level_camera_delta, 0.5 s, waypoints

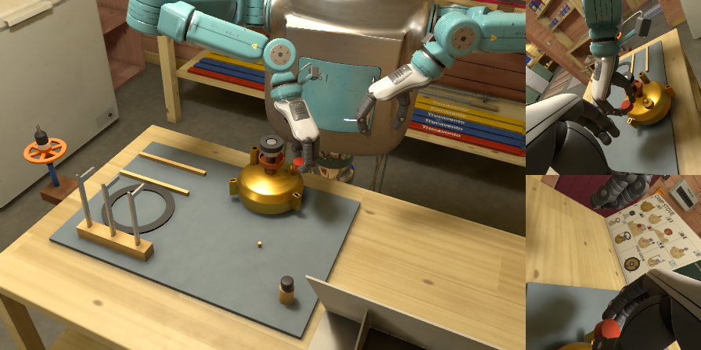R 93 656 845, 0 100 -1, 38 -1 -92, 22, tips 15 27 124, 22 62 125, 4 64 125. L 247 565 848, 0 100 1, 98 0 21, 50, tips 15 -14 124, 21 -79 125, 4 -79 125. Base. Camera 792, 1 64 77, 100 -1 0

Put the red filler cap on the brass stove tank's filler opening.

R488518542501496500485t501510497i499494498m500495498 L499500500t500500500i500500500m500500500 B500500500
